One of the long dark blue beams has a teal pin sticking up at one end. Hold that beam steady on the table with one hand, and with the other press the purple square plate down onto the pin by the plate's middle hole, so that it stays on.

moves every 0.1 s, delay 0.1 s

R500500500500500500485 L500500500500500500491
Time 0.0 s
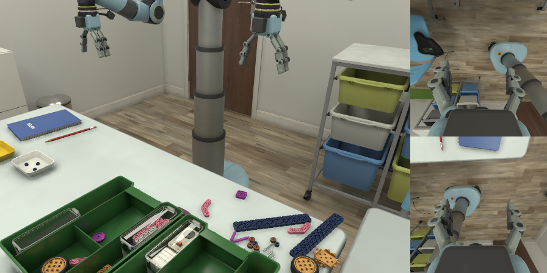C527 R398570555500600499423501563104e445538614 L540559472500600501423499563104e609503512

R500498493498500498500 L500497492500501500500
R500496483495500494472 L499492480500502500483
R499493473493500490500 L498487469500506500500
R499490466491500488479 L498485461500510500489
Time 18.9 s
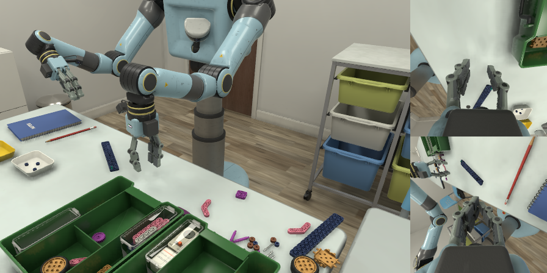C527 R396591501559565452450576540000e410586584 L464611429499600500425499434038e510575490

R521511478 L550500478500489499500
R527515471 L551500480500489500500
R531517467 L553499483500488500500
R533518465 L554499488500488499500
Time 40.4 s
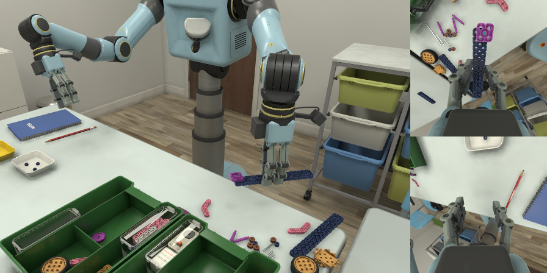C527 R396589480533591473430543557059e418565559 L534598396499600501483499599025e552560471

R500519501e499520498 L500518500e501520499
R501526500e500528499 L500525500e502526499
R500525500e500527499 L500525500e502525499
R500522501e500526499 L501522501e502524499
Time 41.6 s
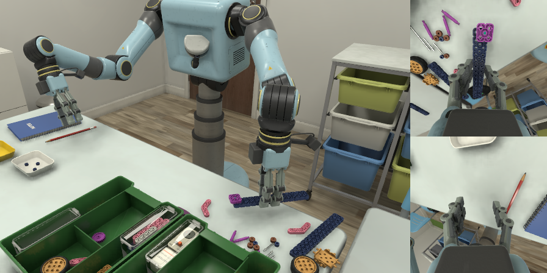C527 R396604480533591474430542558059e418583557 L534613396499600501483499599025e554577470

L499507486
L498513484500501500500
L499517487
L500517493
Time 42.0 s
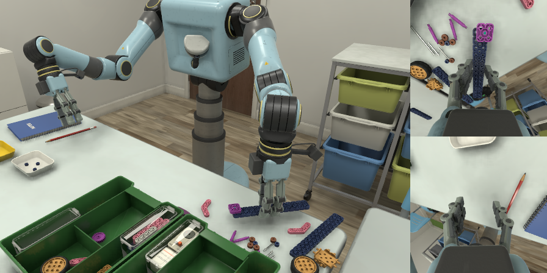C527 R396604480533591474430542558060e418583557 L533617391499600502484498599025e549572467

L500514498
L500510500
L500506500
L501504500
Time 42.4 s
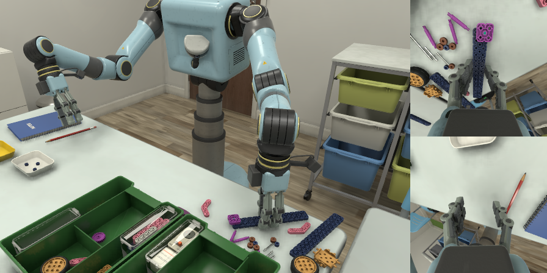C527 R396604480533591474430542558060e418583557 L533622389499600501484499599025e547572467

L500503501
hold
hold
L500500500500500500500
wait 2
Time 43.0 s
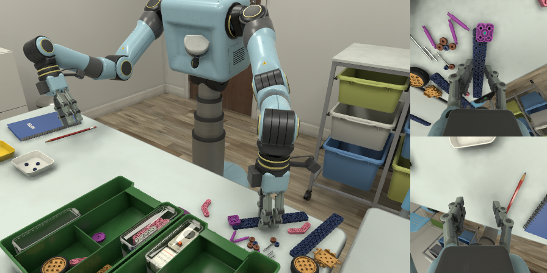C527 R396604480533591474430542558059e418583557 L533622389499600500484499599025e547572467

hold
L500500500500500500511
hold
hold
hold
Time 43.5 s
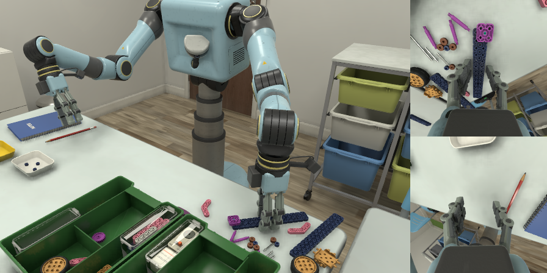C527 R396604480533591474430542558060e418583557 L533622389499600500484499599036e547572467

hold
L501495501
L501489502
L501482506
L501477512500500500513
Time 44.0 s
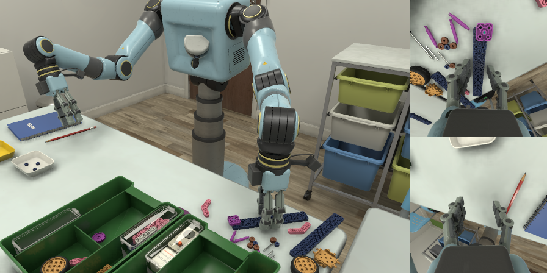C527 R396604480533591474430542558059e418583557 L533620389499600500484499599036e548572467

L502481519
L502489525501500501521
L503495525
L502498521
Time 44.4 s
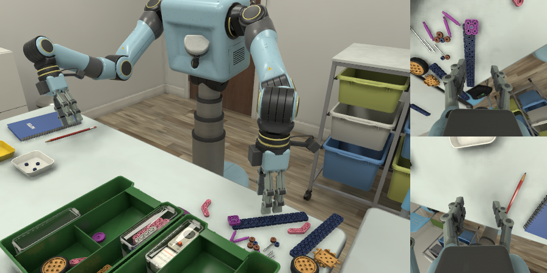C527 R396604480533591474430542558060e418583557 L534613397499600500484500599059e555578470

L501499514
hold
hold
hold
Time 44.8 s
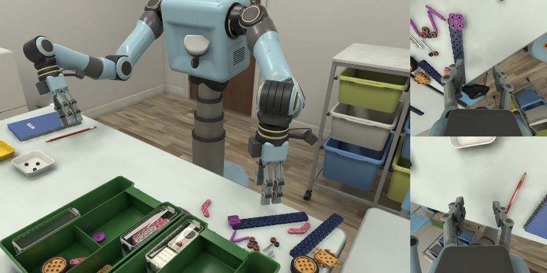C527 R396604480533591474430542558060e418583557 L534613403499600500484499599060e561582473

hold
hold
hold
hold
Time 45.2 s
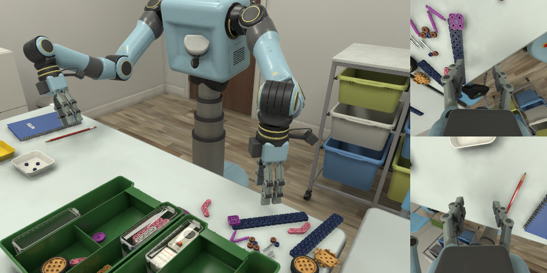C527 R396604480533591474430542558059e418583557 L534613403498600501484499599060e560582473

hold
hold
hold
hold
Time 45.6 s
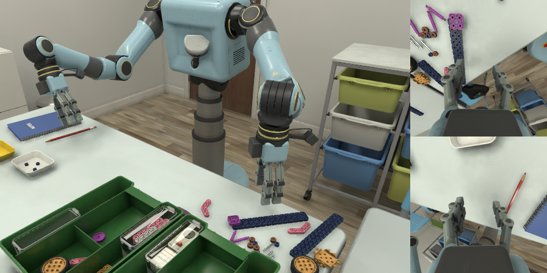C527 R396604480533591474430542558059e418583557 L534613403498600501484499599060e560582473

done
